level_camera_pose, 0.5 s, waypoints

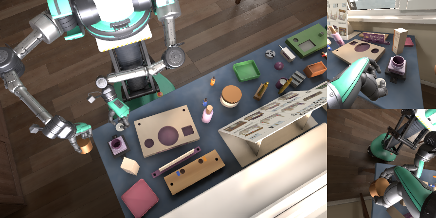R -381 910 258, 7 89 -46, 10 45 89, 51, tips 15 13 124, 24 79 125, 6 80 125, -10 43 56, -22 41 51. L -258 985 357, -22 84 -49, -91 0 41, 12, tips 17 -27 105, 18 -66 106, 6 -43 69, -10 -40 60, -21 -39 55. Base. Camera 1026, -5 91 41, 100 5 0
R405728315507589454510545589051t500500500i500500500m500500500r500500500l500500500 L436746339478584451409500541012t500500500i500500500m500500500r500500500l500500500 B500500500

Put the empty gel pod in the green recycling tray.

R405728315507589454509545589036t502521497i499491499m499488497l501499501 L436744338477584452410499543015t500501501i499497501m500500506r500500506l500500505
